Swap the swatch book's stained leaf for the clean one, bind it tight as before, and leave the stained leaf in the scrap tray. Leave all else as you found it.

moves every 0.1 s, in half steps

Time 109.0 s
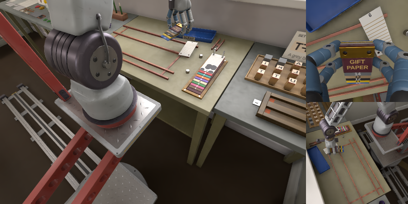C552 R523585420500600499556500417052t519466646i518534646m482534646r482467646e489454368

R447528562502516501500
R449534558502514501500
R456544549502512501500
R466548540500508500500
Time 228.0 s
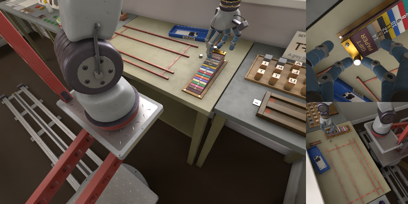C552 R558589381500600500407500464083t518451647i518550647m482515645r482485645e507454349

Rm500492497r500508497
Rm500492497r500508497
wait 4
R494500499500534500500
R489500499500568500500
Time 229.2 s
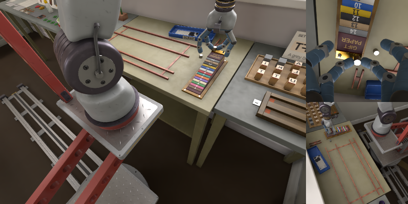C552 R554589382500600500414500551083t518451647i518550647m482514645r482487645e505453349

R487500511502614501500
R489500515502614501500
R493500517500614500500
R496500516500614500500
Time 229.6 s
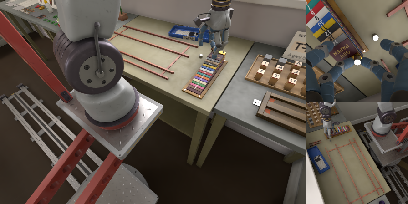C552 R553589384500600500468500595083t518451647i518550647m482514645r482487645e504453350

R500500516500614500500
R505500516502614501500
R506500517502614501500
R508500514500614500500
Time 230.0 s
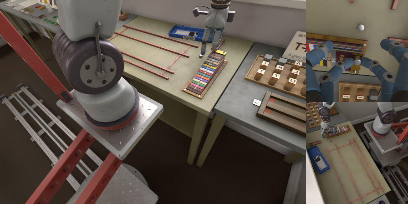C552 R553589388500600500548500588083t518451647i518550647m482514645r482487645e505454352

R511502513500614500500
R515500511500614500500
R515500506500614500500
R517500503500614500500
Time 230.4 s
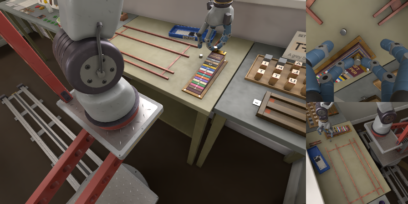C552 R556589390500600499597500526083t518451647i518550647m482514645r482487645e506455353

R517500498501614498500
R518500496501614498500
R516500493500614500500
R515502490502614501500
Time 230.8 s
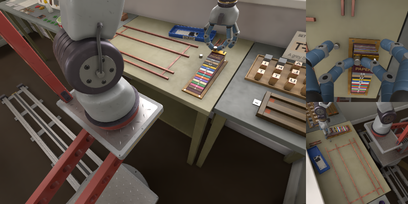C552 R560589389500600500579500439083t518451647i518550647m482514645r482487645e508456353

R511500488500614500500
R509500484500612500500
R504500484500612500500
R503500483500614500500
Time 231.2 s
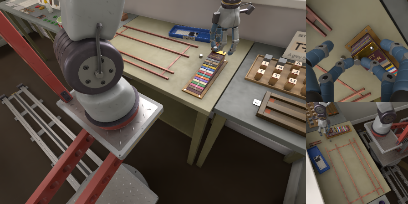C552 R561589386500600500510500401083t518451647i518550647m482514645r482487645e509456351

R498500483500614500500
R495500484500612500500
R493500487500602500500
R494500490500586500500
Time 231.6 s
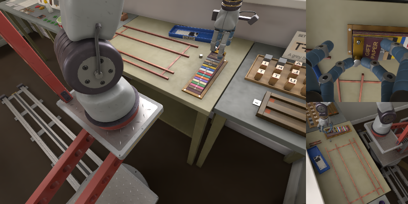C552 R560589383500600500439500421083t518451647i518550647m482514645r482487645e509455350

R497500494500552500500
R498500496500520500500
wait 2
Rm500501500r500499500
Rm500504499r500496499
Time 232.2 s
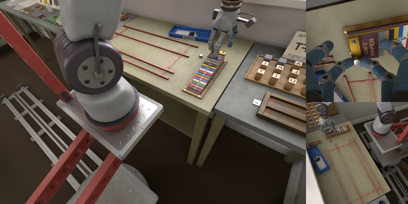C552 R560589382500600500427500431083t518451647i518550647m482514645r482486645e508455349

hold
Rm500504499r500496499
Rm500504501r500495501
Rm500502502r500498502
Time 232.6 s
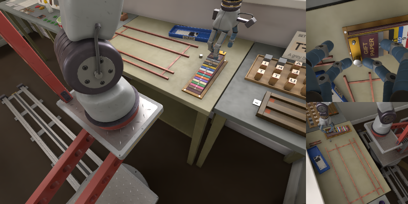C552 R560589382500600500427500431083t518451647i518550647m482519644r482481644e508455349

Rm500500501r500500501
Rm500500501r500501501
Rm500500501r500500501
hold
Rr500500501
hold
R501500503500494500500
R504500505500466500500
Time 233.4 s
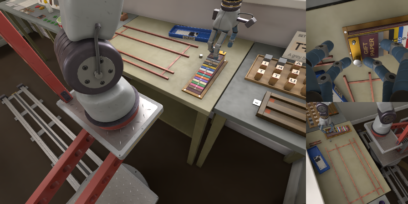C552 R560589382500600500428500431083t518451647i518550647m482520646r482480647e508455349

R507500508500434500500
R507500513500408500500
R505500516498394499500
R502500517499388497500
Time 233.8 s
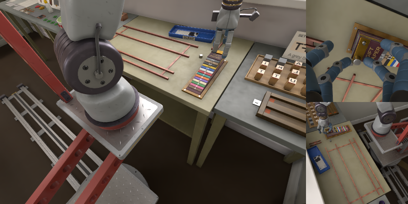C552 R561589384500600500480500402083t518451647i518550647m482520646r482481647e509456351

R500500516500386500500
R498500515500386500500
R494500515500386500500
R488498514500388500500
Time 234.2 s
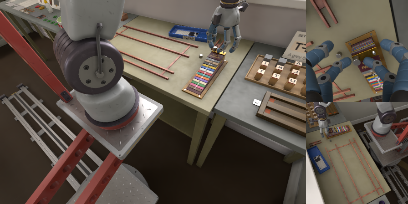C552 R561589387500600500549500413083t518451647i518550647m482520646r482481647e509456352

R486500513500388500500
R486500508500386500500
R484500505500386500500
R483500502500386500500
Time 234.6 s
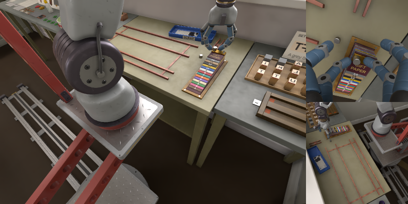C552 R558589390500600500597500475083t518451647i518550647m482520646r482481647e507456353

R482500499500386500500
R485500494498386499500
R484500491498386499500
R486500488500386500500
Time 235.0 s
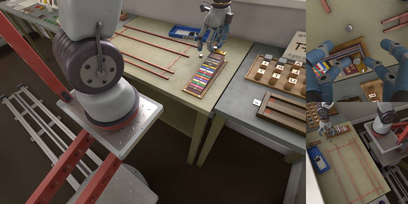C552 R554589389501600500579500562083t518451647i518550647m482520646r482481647e505454352

R490500485500388500500
R493500484498388499500
R495500484497386501500
R500498484499386502500
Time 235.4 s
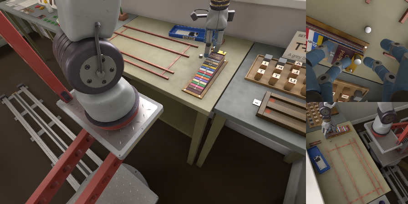C552 R552589386500600500509500600083t518451647i518550647m482520646r482481647e504453351

R503500483500386500500
R507500483500386500500
R509500484498386499500
R511500488498386499500
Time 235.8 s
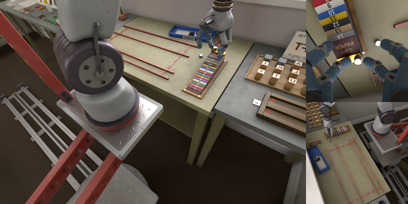C552 R554589382500600500434500575083t518451647i518550647m482520646r482481647e505453349

R515500490498386499500
R517502494500386500500
R516500495500388500500
R516500500500398500500
